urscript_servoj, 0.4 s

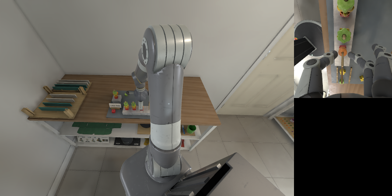R joints 28 18 10 124 -16 44 9, 468 -137 103, 0 0 -100, 82 -57 0, 30, tips 0 -28 175, 30 95 177, 0 25 178, -30 94 177. Torso joints 702. Base. Head -33 49. Camera 6 114 788, 55 -36 -75, -55 -84 0
servoj([0.4825, 0.3129, 0.1743, 2.1645, -0.2842, 0.7760, 0.1574])
rq_move(205)
set_thumb([0.000, -0.028, 0.175])
set_index([0.030, 0.095, 0.177])
set_middle([0.000, 0.025, 0.178])
set_ring([-0.030, 0.094, 0.177])
set_torso([0.702])
set_base([0.000, 0.000, 0.0000])
set_head([-0.5783, 0.8538])

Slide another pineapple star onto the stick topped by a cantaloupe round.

servoj([0.4992, 0.1859, 0.1549, 2.0827, -0.3061, 1.0256, 0.1000])
rq_move(196)
set_thumb([0.000, -0.030, 0.175])
set_index([0.030, 0.117, 0.163])
set_middle([0.000, 0.028, 0.178])
set_ring([-0.030, 0.114, 0.166])
set_base([0.000, 0.000, -0.0003])
set_head([-0.5766, 0.8543])
